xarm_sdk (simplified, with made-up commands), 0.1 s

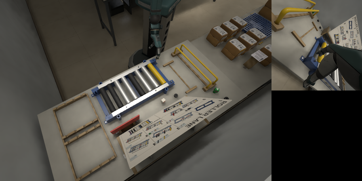R 389 263 98, 27 -15 -95, 47 88 0, 96, tips 15 -12 123, 24 103 125, 7 106 126. Base. Camera 1039 593 902, -34 -28 -90, -59 81 -3
arm.set_servo_cartesian([389.4, 262.9, 97.9, -179.7, 18.3, 151.9])
arm.set_gripper_position(850)
arm.move_thumb(15.5, -11.9, 123.1)
arm.move_index(24.0, 103.3, 125.1)
arm.move_middle(6.8, 105.6, 125.6)
base.move(0.0, 0.0, 0.0)

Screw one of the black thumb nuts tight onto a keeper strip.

arm.set_servo_cartesian([409.1, 296.1, 106.5, -181.1, 16.5, 150.6])
arm.set_gripper_position(654)
arm.move_thumb(15.5, 4.6, 124.8)
arm.move_index(24.0, 91.9, 126.0)
arm.move_middle(6.8, 93.4, 125.6)
